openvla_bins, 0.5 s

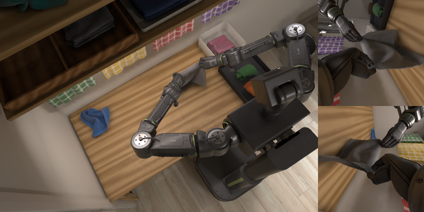R 255 -240 1422, -23 -28 93, -89 45 -8, 0, tips 14 40 100, 13 54 106, 3 50 106, -11 44 102, -23 46 92. L 89 -141 1400, -31 -23 92, -82 56 -13, 3, tips 14 -35 103, 17 -50 105, 4 -51 106, -10 -45 103, -23 -45 92. Base. Camera 2288, -10 -36 -93

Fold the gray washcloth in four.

147 162 142 131 126 128 0 128 128 128 128 128 128 128 128 128 128 128 128 128 128 128 147 162 142 130 127 128 0 128 128 128 128 128 128 128 128 128 128 128 128 128 128 128 128 128 128
